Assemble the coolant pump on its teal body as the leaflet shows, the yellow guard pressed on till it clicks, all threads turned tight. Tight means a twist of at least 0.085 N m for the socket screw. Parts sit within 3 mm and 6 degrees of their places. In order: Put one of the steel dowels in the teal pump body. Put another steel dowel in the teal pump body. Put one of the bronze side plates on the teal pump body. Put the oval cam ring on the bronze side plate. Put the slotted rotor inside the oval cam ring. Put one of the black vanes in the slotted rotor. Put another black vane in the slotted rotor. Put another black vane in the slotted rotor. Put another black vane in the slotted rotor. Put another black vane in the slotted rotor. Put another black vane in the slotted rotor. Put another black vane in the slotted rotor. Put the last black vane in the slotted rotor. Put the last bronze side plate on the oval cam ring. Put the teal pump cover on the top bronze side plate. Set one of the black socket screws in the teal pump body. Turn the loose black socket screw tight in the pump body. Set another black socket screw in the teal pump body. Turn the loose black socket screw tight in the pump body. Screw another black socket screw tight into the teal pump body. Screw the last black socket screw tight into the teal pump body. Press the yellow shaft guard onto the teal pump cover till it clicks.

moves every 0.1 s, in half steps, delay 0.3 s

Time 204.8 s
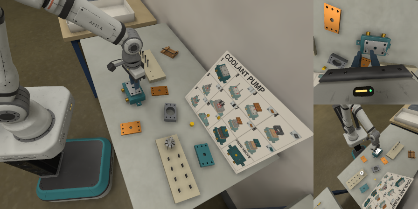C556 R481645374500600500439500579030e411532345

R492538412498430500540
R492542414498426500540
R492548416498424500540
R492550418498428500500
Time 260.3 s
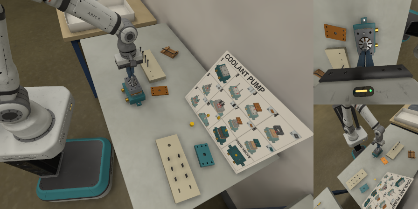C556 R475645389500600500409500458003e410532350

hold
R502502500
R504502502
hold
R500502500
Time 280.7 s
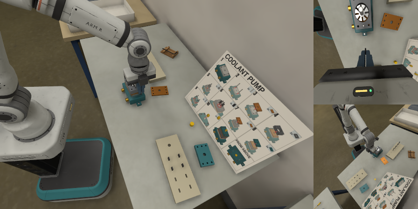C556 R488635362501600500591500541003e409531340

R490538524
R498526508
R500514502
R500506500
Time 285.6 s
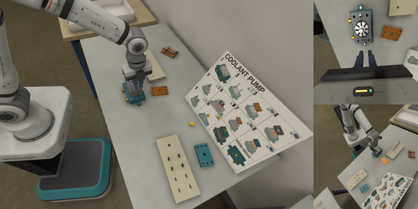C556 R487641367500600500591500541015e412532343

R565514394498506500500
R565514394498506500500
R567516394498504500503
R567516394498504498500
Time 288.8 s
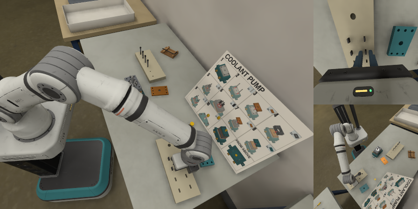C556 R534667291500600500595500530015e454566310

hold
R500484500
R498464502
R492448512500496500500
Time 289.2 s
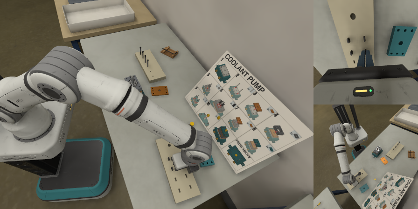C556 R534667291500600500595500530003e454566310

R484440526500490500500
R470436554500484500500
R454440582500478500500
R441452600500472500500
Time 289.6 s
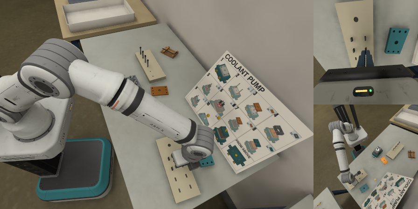C556 R533659293500600500595500532003e451562311

R437462608500470502500
R435470612500468502500
R435476614500466502500
R433478614502464500500
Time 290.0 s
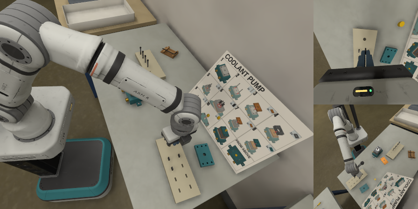C556 R523647311501600500587499549003e441549320

R433478614502464502500
R435476614502464502500
R435476614500464500500
R435478614500466500500
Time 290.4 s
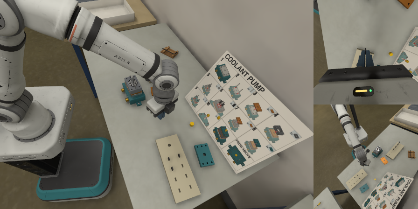C556 R509642335501600500572500569003e428539331

R435482616502468502500
R437492612502470502500
R441506602502474502500
R456524580502480500500
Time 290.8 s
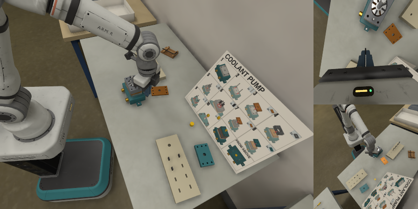C556 R494637360501600499552500586003e416533339

R470540556500486500500
R484540530500492502500
R494530512
R500514502
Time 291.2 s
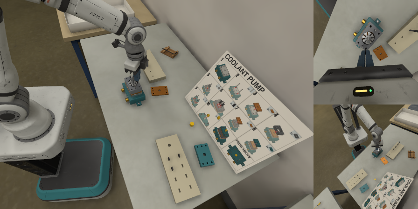C556 R483639380500600500536500593003e411532346

hold
R500500500
hold
hold
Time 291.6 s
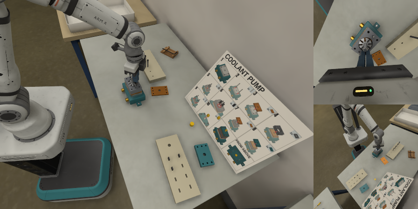C556 R482645382499600500533500594003e413533348

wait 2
R500502498
R500508498
R500510498
R500508500
R500504500
R500504500
R500504502
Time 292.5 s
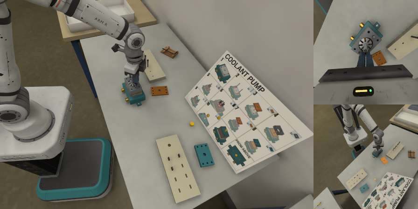C556 R482646382499600500533500594003e414534349

hold
R500506502
R500508502
hold
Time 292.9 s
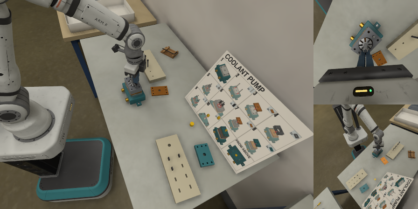C556 R482646382499600500533500594003e414534349

R500508500
hold
hold
hold
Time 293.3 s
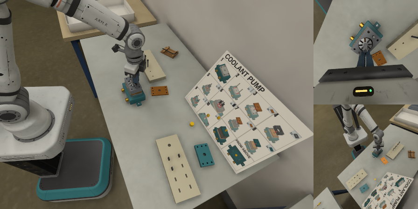C556 R482647382499600500533500594003e414534349

hold
R500500500
R500502500
R500504500
R500508500
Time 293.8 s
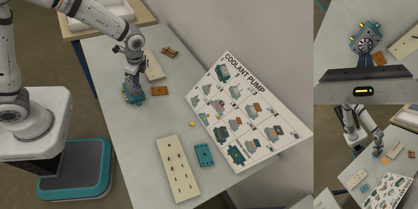C556 R482647382499600500533500594003e415534349

R500508500
R500508500
R498510500
R498510500
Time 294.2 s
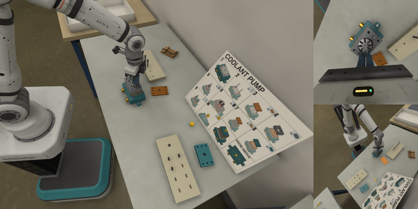C556 R482649382499600500533500594003e415534349

R500508500500500500510
R500504500500500500508
hold
hold
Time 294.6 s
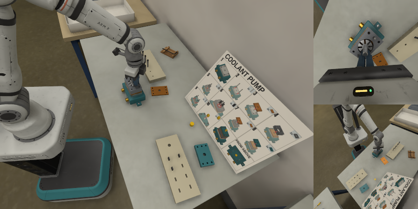C556 R482651382499600500533500594003e416535350

hold
hold
R502484498
R504468492500502500500
R510458472500508500500
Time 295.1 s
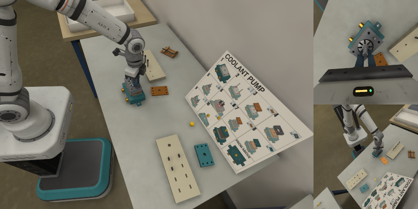C556 R482651382499600500533500594010e416535350

R520460450500514500503
R534470422500518500500
R545484402500522500504
R549498392500528500500
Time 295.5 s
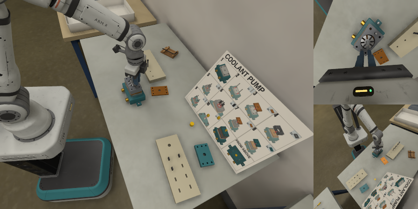C556 R483644378499600500537500593011e414534348

R549508388500530500500
R549512386498532498500
R551514386498534498500
R551514386498534500500
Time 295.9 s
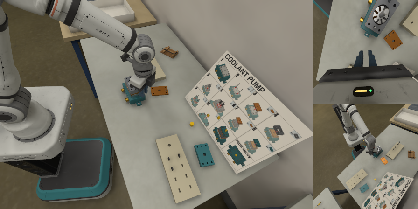C556 R493642357499600501554500584015e416533340

R551516386498534500503
R549516386500534500500
R549516388500534500500
R549518388498534498500
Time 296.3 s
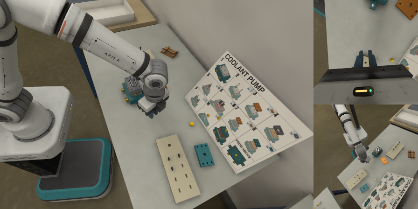C556 R504644332500600501573500568015e423537332

R549522388498530498500
R547532394498528500500
R543544404498524500500
R532552430498518500500
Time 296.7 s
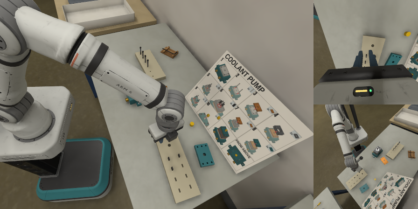C556 R515648308500600501588500548018e433543321

R520552456500514498500
R510542478500508498500
R502528492
R500512500
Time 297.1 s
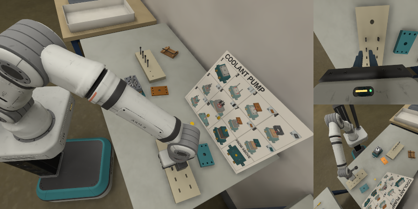C556 R523658289499600500594500533018e443553311

hold
hold
hold
hold
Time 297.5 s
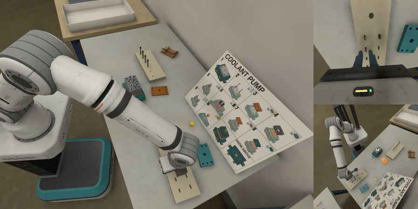C556 R523663288500600500595500530018e446557309

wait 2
R500510500
R500518498
R500520498
R500516500
hold
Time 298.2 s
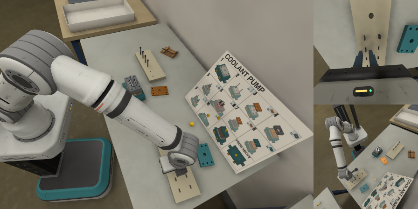C556 R523664288500600500595500531018e446557309

R500502500
R500500500500500500482
hold
hold
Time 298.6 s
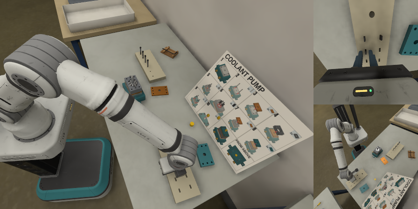C556 R524667288500600500595500531018e448559309

hold
hold
hold
hold
hold
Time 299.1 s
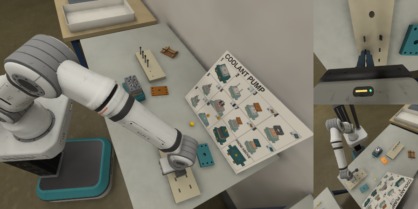C556 R524667288500600500595500531003e448559309

R500484500
R498466502
R494448510500504500500
R486440524500506500500
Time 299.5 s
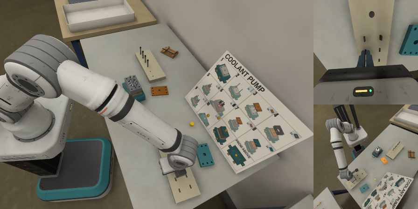C556 R524667288500600500595500531003e448559309

R472438554500510500500
R458440582500516500500
R447450600500520500500
R441462608502520502500
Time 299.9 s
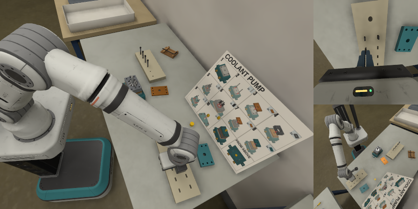C556 R522657290500600500596500528003e443554311

R441470614502522502500
R441474616502524502500
R439476616502526500500
R439478614502526500500
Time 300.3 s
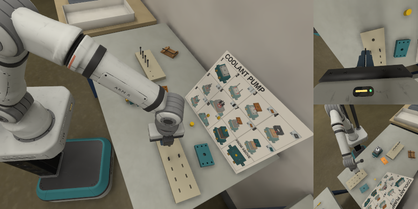C556 R512646310501600500599499515003e431542322

R439478614502526502500
R439478616502524502500
R439478616502524502500
R439482616502524500500
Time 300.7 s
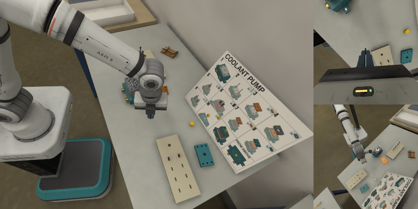C556 R499641335501600500600499496003e419534332

R441492612502520500500
R447506604502518502500
R458524580502514502500
R472540556502510500500
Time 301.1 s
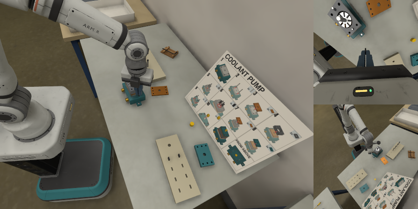C556 R485637360501600500598499478003e408530339

R486538530
R496528512
R500514502
hold
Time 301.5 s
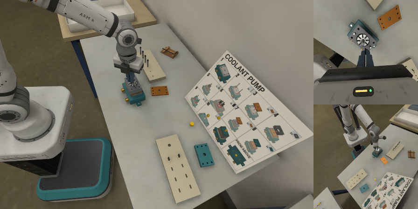C556 R476641378501600500595499468003e406530345

hold
hold
hold
hold
hold
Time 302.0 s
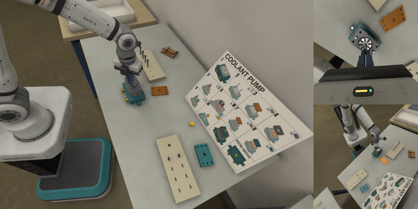C556 R475645379501600501594500467003e408531346

R498502500504502500500
R498506500514502496500
R498508500520500492500
R498506500516500492500
R498506500
R500504500
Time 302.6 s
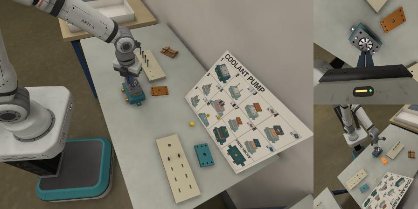C556 R475646379502600507594500466003e407531345

R502504500
hold
R504504498
R502504496
R500504494
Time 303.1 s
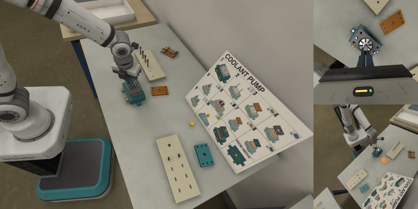C556 R475647379505599513594500466003e406530343

R498506496494500502500
R498508500488500506500
R498508502488498506500
hold
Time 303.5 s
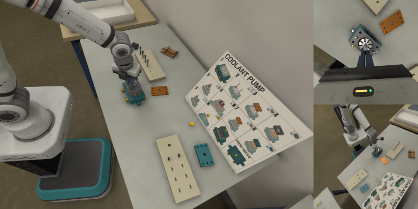C556 R475647379505599513594499466003e406530343

hold
hold
R500502502492500504500
R500504504488500506500
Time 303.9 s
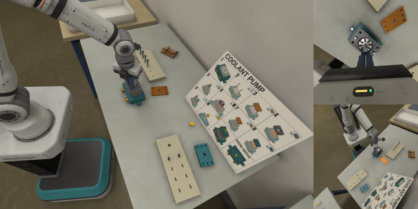C556 R475648379503600506594500467003e408531345

R500508504492500504500
R500508500
R498508498
R500508500
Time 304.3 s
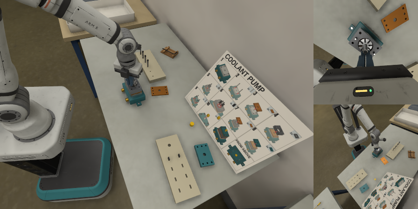C556 R475649379500600501594500467003e409532346

R500508500
R500508500500500500510
R500504500500500500508
hold
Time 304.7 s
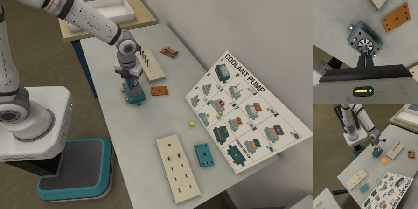C556 R475650379500600501594500467003e411532347

hold
hold
hold
hold
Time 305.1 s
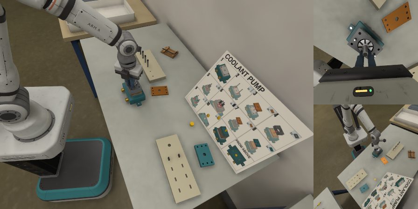C556 R475651379500600501594500467011e411533348

hold
R502486498
R506468492500498500500
R518458472500494498500
R534462450500490500503
R552476428500484500500
R566490410498480500505
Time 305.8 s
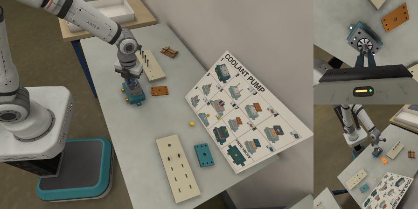C556 R476648378500600501595500467011e410532346

R573502398498478500500
R575510396498476500500
R575516396498474500500
R575518396498472498500
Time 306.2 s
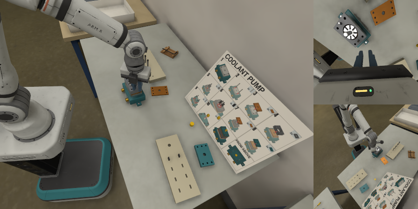C556 R486642364500600501598500478016e412532341

R575516396500472498500
R575516396500474500500
R575520396498474500500
R575524396498474498500
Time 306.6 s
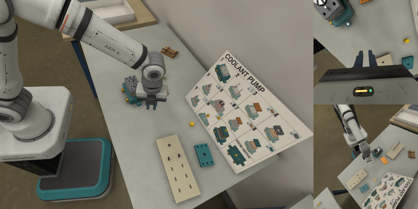C556 R503645341500600500600500497016e424537334

R571530400498476498500
R565540410498480500500
R552550432498484500500
R534554454498490498500
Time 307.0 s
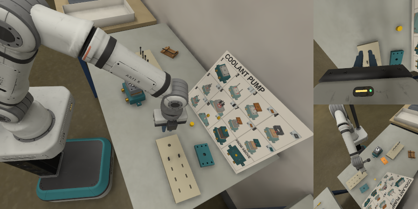C556 R519649319500600501599500517016e437546325

R516544476498494498500
R506530492
R502514500
hold
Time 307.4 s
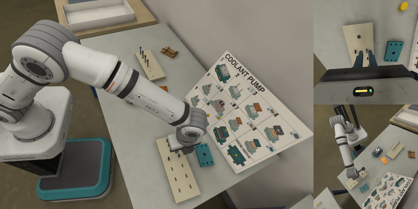C556 R530659303499600500596501529016e449558317

hold
hold
R500500500
hold
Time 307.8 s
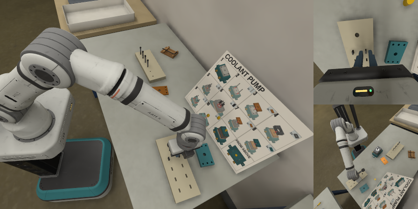C556 R531663302500600500595500530016e450560316

hold
R500508500
R500516502
R500518502
R500514500
R498508500
hold
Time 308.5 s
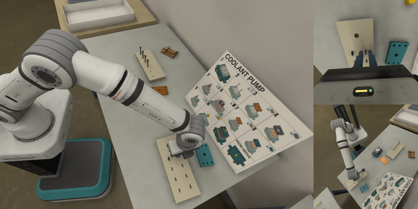C556 R531666302500600500595500530016e451560316

R500500500
R500500500500500500484
hold
hold
hold
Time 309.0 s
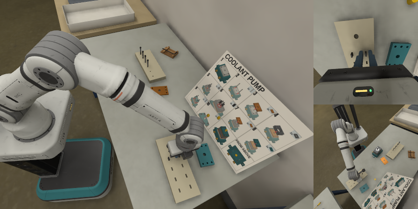C556 R531667302500600500595500530016e452561316

hold
hold
hold
hold
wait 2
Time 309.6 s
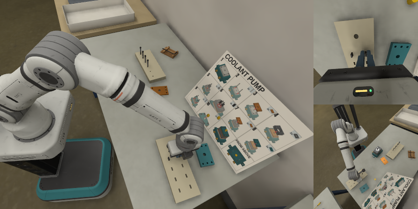C556 R531667302500600500595500530003e452561316

R500484500
R500466500
R498448500500496500500
R496434504500494500500
